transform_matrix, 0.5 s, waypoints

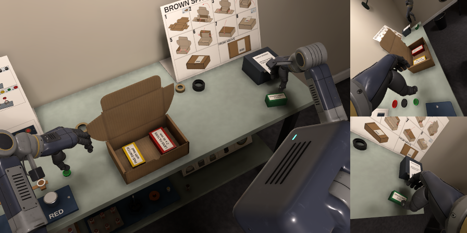R 551 -479 907, 0 0 -100, 93 -37 0, 48, tips 15 15 124, 21 78 125, 4 79 125, -13 79 122, -28 80 110. L 570 241 952, 5 -20 -98, -22 95 -21, 62, tips 15 -8 124, 21 -85 125, 4 -85 125, -12 -86 122, -28 -88 109. Base. Camera -47 258 1758, 57 -31 -76, -50 -87 -2
right matrix: 0.370 0.929 0.003 0.551 0.929 -0.370 0.000 -0.479 0.001 0.003 -1.000 0.907; gripper: 0.048; thumb: 0.015 0.015 0.124; index: 0.021 0.078 0.125; middle: 0.004 0.079 0.125; ring: -0.013 0.079 0.122; little: -0.028 0.080 0.110
left matrix: -0.975 -0.219 0.047 0.570 -0.224 0.953 -0.203 0.241 -0.001 -0.208 -0.978 0.952; gripper: 0.062; thumb: 0.015 -0.008 0.124; index: 0.021 -0.085 0.125; middle: 0.004 -0.085 0.125; ring: -0.012 -0.086 0.122; little: -0.028 -0.088 0.109
base: 0.000 0.000 0.000

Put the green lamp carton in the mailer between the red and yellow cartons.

right matrix: 0.354 0.935 0.001 0.548 0.935 -0.354 0.000 -0.482 0.000 0.001 -1.000 0.835; thumb: 0.014 0.015 0.124; middle: 0.004 0.078 0.125; little: -0.028 0.081 0.110
left matrix: -0.975 -0.219 0.047 0.570 -0.224 0.953 -0.204 0.241 0.000 -0.210 -0.978 0.952; middle: 0.003 -0.086 0.126; little: -0.028 -0.089 0.110
